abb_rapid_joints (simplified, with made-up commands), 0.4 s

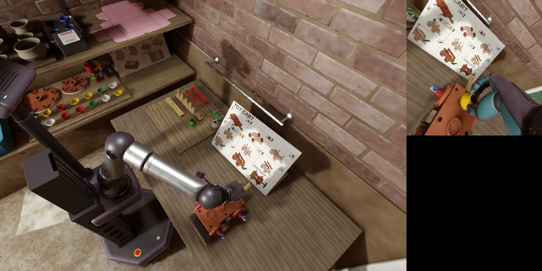R joints 47 27 -16 76 47 62 -78, 452 -412 979, 6 -4 -100, 100 1 5, 21, tips 15 28 124, 24 64 125, 6 65 125, -10 43 56, -22 42 51. Torso joints 524. Base. Camera 169 -610 1865, 34 48 -81, 81 -58 -1
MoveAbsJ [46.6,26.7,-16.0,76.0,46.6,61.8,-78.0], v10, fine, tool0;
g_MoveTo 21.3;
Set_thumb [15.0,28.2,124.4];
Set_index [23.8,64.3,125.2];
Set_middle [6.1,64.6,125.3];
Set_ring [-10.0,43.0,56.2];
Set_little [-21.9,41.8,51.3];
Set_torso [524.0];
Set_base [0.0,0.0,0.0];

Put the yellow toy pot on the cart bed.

MoveAbsJ [46.1,26.9,-16.8,76.0,47.1,61.8,-78.2], v10, fine, tool0;
g_MoveTo 6.5;
Set_thumb [16.0,32.2,124.4];
Set_index [23.8,63.3,125.2];
Set_middle [6.1,61.6,124.3];
Set_ring [-10.1,43.3,56.0];
Set_little [-21.5,41.5,51.3];
Set_base [0.0,0.1,0.0];
